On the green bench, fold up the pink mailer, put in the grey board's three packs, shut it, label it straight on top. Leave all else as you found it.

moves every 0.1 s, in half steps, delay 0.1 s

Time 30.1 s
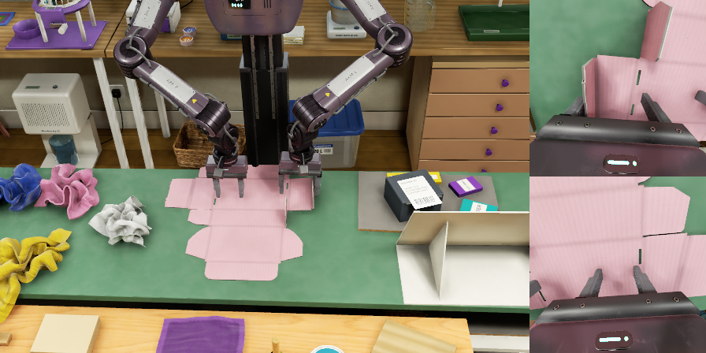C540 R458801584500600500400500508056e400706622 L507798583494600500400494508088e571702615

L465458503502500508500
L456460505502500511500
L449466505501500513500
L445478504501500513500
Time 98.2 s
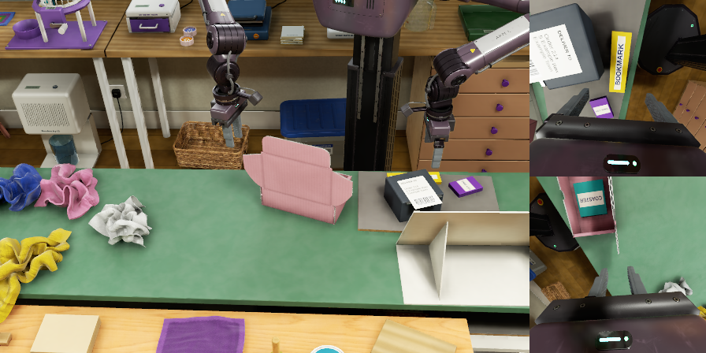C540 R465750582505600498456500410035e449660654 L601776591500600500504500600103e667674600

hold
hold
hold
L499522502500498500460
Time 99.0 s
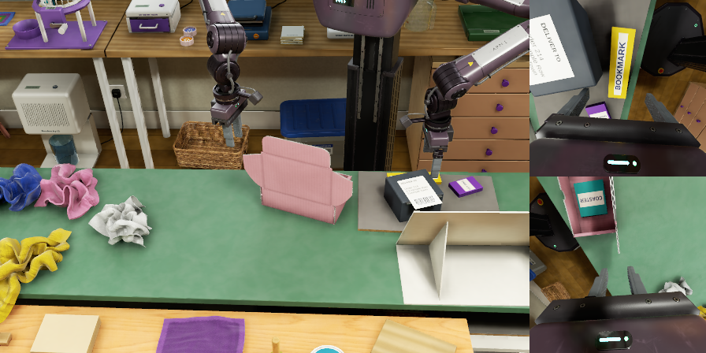C540 R465750582505600498456500410035e448660654 L601786591500600501503499600095e664676597

L501556503e475514476
L501542503e476514482
L499526502e488512490
L499514504e497512498
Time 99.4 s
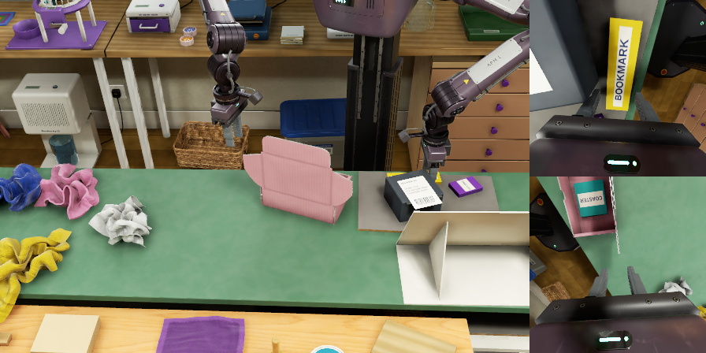C540 R465750582505600498456500410035e448660654 L601797591500600500503500600063e660680593

L499504502e497510501
hold
hold
hold
L499498502498500499496
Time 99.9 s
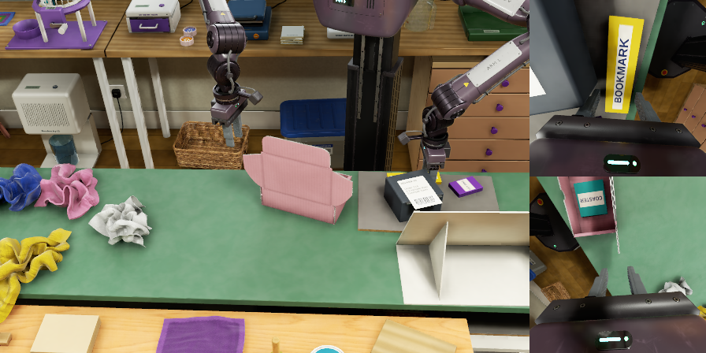C540 R465750582505600498456500410035e448660654 L601799591500600500503500600063e660682593

hold
L501500503500500500500
hold
L501498503
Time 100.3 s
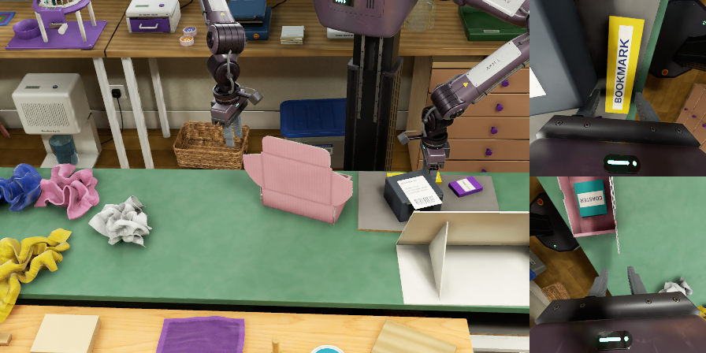C540 R465750582505600498456500410035e448660654 L601799591500600500503500600059e659682593

L501498503500500500496
L499498502
L499498502500500500496
hold
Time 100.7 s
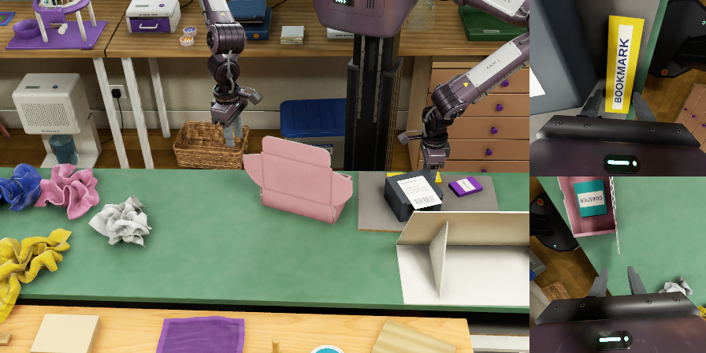C540 R465750582505600498456500410035e448660654 L601799591500600500503500600051e659682593

L501498503500500500496
hold
L501500503500500500496
L499500502
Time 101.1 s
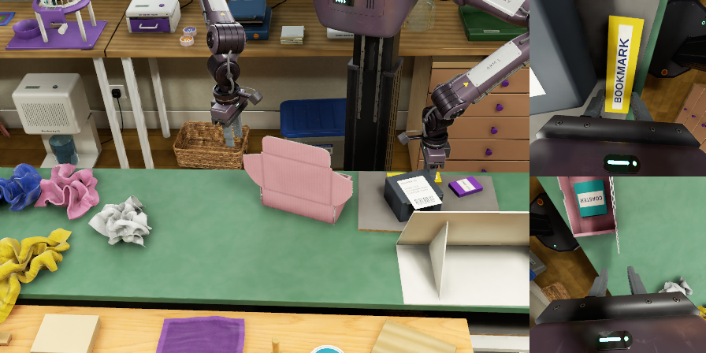C540 R465750582505600498456500410035e448660654 L601799591500600500503500600045e659682593

L499500502500500500496
hold
L499500502500500500496
L507486504
L518462509500500500505
L518436512
